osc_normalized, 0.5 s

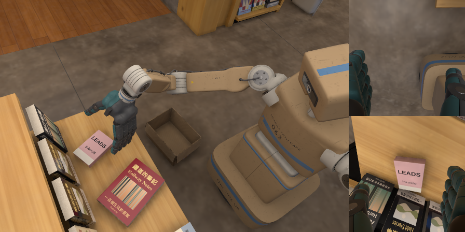R 772 -391 637, 47 -8 -88, -32 92 -25, 156, tips 0 -94 181, 43 91 184, 14 91 184, -14 91 184, -43 91 184. L 432 374 525, -11 1 -99, 0 -100 0, 156, tips 0 97 180, 43 -93 183, 14 -93 183, -14 -93 183, -43 -93 183. Camera 896 124 1473, -38 -43 -82, -85 52 12

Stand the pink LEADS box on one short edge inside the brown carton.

[0.220, -0.042, -0.230, 0.271, 0.369, 0.047, -0.66, 0.000, 0.059, -0.019, 0.000, -0.108, -0.003, 0.000, -0.108, -0.003, 0.000, -0.108, -0.003, 0.000, -0.108, -0.003, 0.002, 0.000, -0.002, 0.000, 0.000, 0.000, -1.00, 0.000, 0.000, 0.000, 0.000, 0.000, 0.000, 0.000, 0.000, 0.000, 0.000, 0.000, 0.000, 0.000, 0.000, 0.000]
